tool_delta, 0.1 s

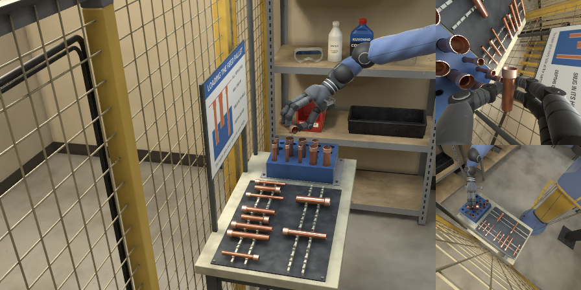R 207 777 1634, -76 58 -31, -54 -82 -21, 19, tips 0 -21 175, 15 20 178, -15 20 178. Base. Camera 976, -3 46 89, 100 7 0

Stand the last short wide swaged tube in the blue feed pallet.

R473496497484508549485t500520492i500483493m500483493 B500500500
